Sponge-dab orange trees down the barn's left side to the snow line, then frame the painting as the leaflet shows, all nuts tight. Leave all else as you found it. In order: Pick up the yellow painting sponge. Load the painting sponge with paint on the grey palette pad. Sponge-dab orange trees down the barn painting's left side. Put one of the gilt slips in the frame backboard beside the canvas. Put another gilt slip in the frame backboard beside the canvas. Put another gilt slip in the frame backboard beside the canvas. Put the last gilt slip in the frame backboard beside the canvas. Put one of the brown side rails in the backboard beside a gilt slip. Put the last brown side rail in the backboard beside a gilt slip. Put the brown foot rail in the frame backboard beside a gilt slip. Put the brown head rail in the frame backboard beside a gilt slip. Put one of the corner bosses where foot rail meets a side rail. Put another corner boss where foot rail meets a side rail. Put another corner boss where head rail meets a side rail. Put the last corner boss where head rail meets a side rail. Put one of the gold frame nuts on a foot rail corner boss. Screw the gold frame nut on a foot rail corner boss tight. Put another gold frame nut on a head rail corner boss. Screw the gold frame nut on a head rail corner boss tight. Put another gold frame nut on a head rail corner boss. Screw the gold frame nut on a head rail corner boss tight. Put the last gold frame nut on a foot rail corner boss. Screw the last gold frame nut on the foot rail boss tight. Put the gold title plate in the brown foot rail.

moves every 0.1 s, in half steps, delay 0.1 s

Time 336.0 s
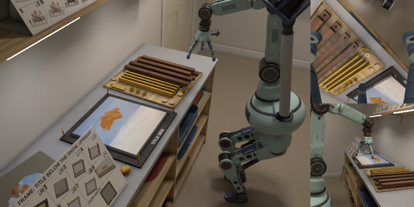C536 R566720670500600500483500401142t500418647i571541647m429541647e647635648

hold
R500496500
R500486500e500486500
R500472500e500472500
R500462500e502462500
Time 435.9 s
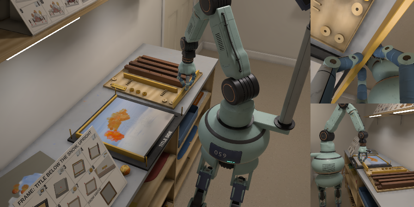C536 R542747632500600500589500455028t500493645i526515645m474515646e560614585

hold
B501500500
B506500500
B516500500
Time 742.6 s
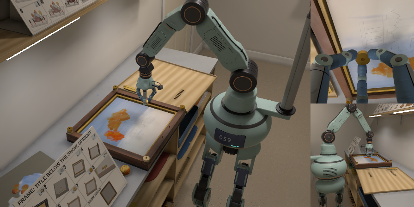C536 R489750596501600500413501451021t500481646i517510646m485508646e539620575

R504498402498416501500
R504500402499416498500
R504500402500414500500
R504500402498416501500
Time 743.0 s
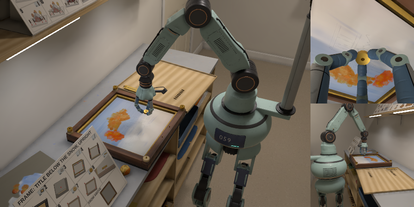C536 R489750574501600501461501408021t500481646i517510646m485508646e541618564

R504498402497416499500
R504498402499416498500
R504498404500416500500
R504498404498416501500
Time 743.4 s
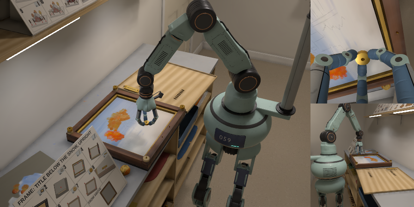C536 R490750553501600501526501403021t500481646i517510646m485508646e542618553

R504498402497416499500
R504500402497416499500
R504500402497416499500i489494494m508497497
R504500404498416501500
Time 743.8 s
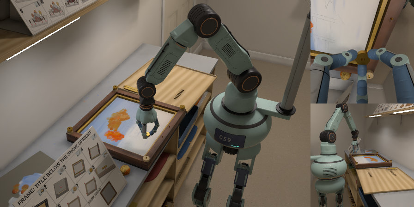C536 R491749529501600501584500445021t500481646i517510646m485508646e544620541

R503500409498420501500
R503498430499438498500
R501498452499458498500
R500500475498478501500
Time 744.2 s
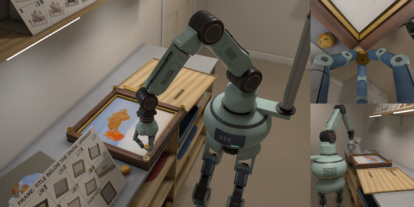C536 R492749512501600501600499492021t500482646i516510646m484509646e545622535

Ri491493495m510497496
hold
hold
R498516501498500501500
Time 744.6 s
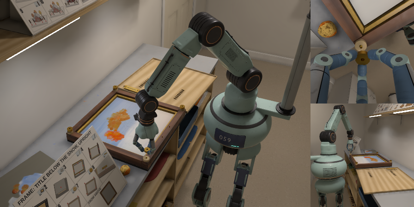C536 R492749509501600501600499502021t500481646i517510646m485509646e545623533

R496530500496500502500
R496532500
R498524501
R501512502
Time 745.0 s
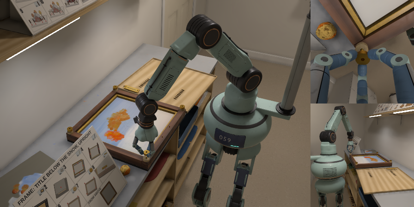C536 R491754509500600499600500502021t500481646i517509646m485509646e543625532

R500502500
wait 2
R500500500
R500504500
R499506498501500502500
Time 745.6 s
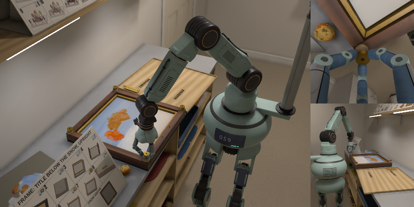C536 R491756509500600499600500502021t500481646i517509646m485509646e542626532

R499508498
R500510500
R500512500
R500510500
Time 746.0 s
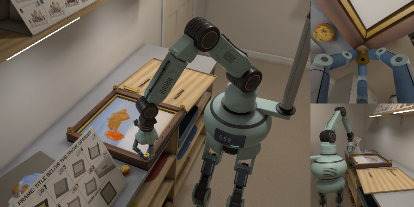C536 R491758509499600499600501502021t500482646i517509646m485509646e541627531

hold
R501500502
hold
Ri490495496m509496496
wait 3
R499502503500548500500t500508497i489494495
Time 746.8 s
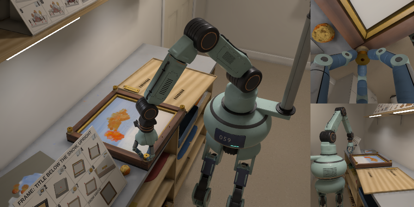C536 R491758509499600499600501502021t500482646i516509646m485509646e541627531

R499504503499596498500m510495495
R499504503497612499500m511495495
R499502503499614498500
R500502500499612498500
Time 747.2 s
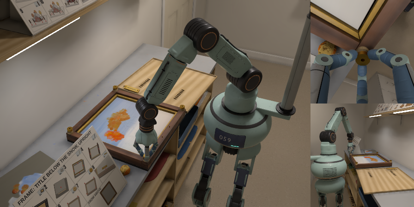C536 R491759509499600499579500439020t500482646i516510646m484509646e541628531

R500504500499614498500
R501502502497614499500
R498502501497616499500
R498504501499614498500
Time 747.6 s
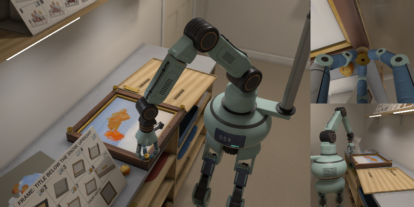C536 R491759509499600499517499401020t500482646i516510646m485509646e541627531

R500502500499614498500
R500502500497614499500
R500502500497616499500
R500502500499614498500
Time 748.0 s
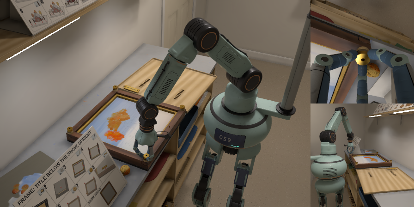C536 R491759509499600499435499424020t500482646i517509646m485509646e541627531

R498502501499614498500i487494494
R498502501497616499500
R500502500497614499500
R498502501497616499500
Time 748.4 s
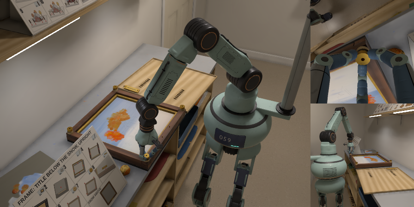C536 R491759509499600499400499499020t500482646i517509646m485509646e541627531

R497502499497614499500
R497502499499612498500
R498502501499616498500
R498502501497614499500
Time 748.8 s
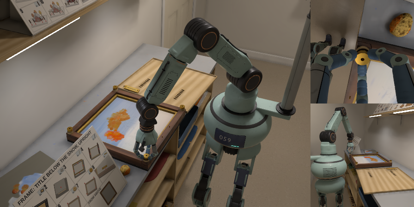C536 R491759509499600499434500575020t500481646i517509646m485508646e541628531

R498502501497614499500
R498502501499614498500
R498502501499614498500
R498502501499614498500t501509496i488496495m510496496
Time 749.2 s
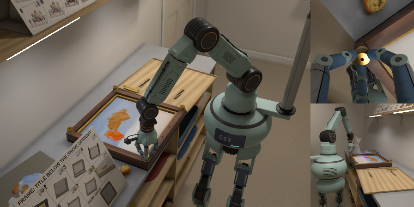C536 R492759509499600499525501597020t500481646i516509646m485508646e541627531

R498502501499608498500
R498502501500566500500
hold
R499502503500504500500
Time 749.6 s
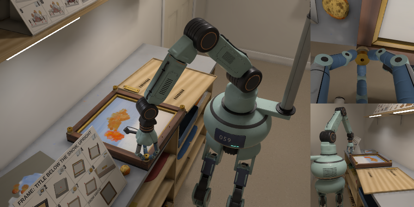C536 R491759509499600499576502565020t500481646i516510646m484508646e541627531

Ri490494495m511496495
hold
R500500500
hold
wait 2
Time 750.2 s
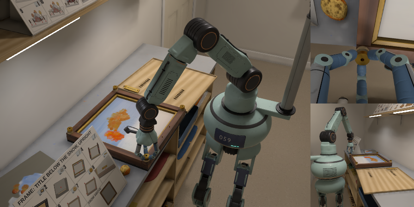C536 R491759509499600499577502564020t500481646i516510646m484508646e541627531

R500500500i490494495m512497495
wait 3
Rm511497495
Rt500504498i495497498m505499498
Rt500499500i501500500m499500500
Rt500498500i502501500m498501500
Rt500496500i503502500m497502500
hold
Rm497502500
Rt500499500i501500500m498502500
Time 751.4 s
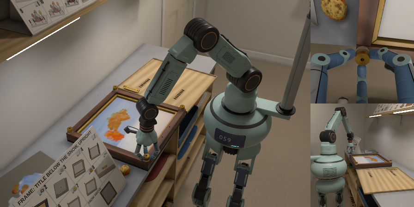C536 R491759509499600499577502564028t500477646i519512646m481510646e541627531

Rt500499500i501500500
R500500500500470500500
R498502501501424502500
R498502501503394501500
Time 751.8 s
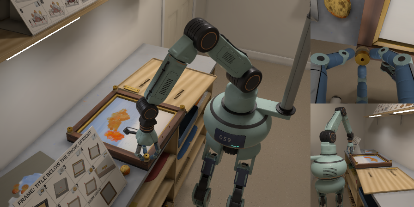C536 R491759509499600499564502577031t500476646i520512646m479512646e541627531

R499502503503388501500i501500500
R500500500501386502500
R500500500501386502500
R500500500501388502500
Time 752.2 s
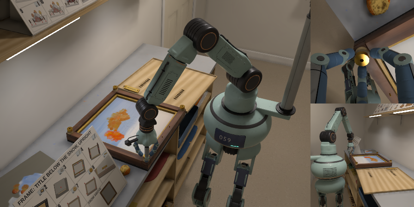C536 R491759509499600499484501599032t500476646i521512646m479512647e540628531

R500500500501386502500
R500500500501386502500
R500500500501384502500
R500500500503384501500
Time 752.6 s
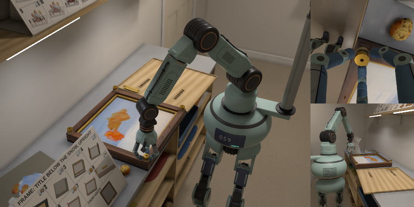C536 R491759509499600499414499551032t500476646i521512646m479512647e541628531

R500500500503388501500
R500500500501386502500
R500500500501386502500
R500500500503384501500
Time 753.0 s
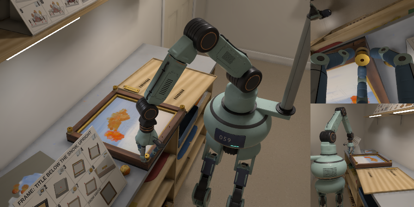C536 R491759509499600499405498468032t500476646i521512646m479512647e541628531

R500500500503386501500
R500500500501386502500
R500500500501388502500
R500500500503386501500
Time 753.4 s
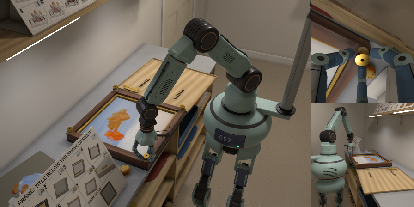C536 R491759509499600499464498407032t500476646i521512646m479512647e541628531

R500500500503386501500
R500500500501388502500
R500500500501386502500
R500500500501386502500
